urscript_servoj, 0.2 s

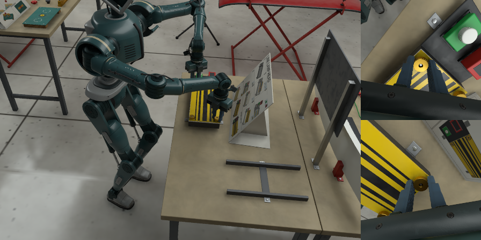R joints 83 8 -90 53 -94 85 -30, 581 -57 71, -1 1 -100, 97 -26 -1, 25. L joints 96 51 -112 122 -96 73 31, 373 191 70, 0 -1 -100, 65 76 0, 25. Torso joints 425. Base. Camera 858 -1243 1092, -28 70 -66, 92 39 3
servoj([1.4416, 0.1480, -1.5772, 0.9265, -1.6483, 1.4749, -0.5256]) # right
rq_move(197) # right
servoj([1.6755, 0.8839, -1.9492, 2.1211, -1.6726, 1.2770, 0.5328]) # left
rq_move(197) # left
set_torso([0.425])
set_base([0.000, 0.000, 0.0000])

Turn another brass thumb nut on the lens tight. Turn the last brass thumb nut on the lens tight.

servoj([1.4341, 0.1450, -1.5728, 0.9253, -1.6624, 1.4753, 0.0003]) # right
rq_move(205) # right
servoj([1.6862, 0.8804, -1.9727, 2.1201, -1.6794, 1.2562, 0.0210]) # left
rq_move(205) # left
set_torso([0.428])
set_base([0.000, 0.000, -0.0001])
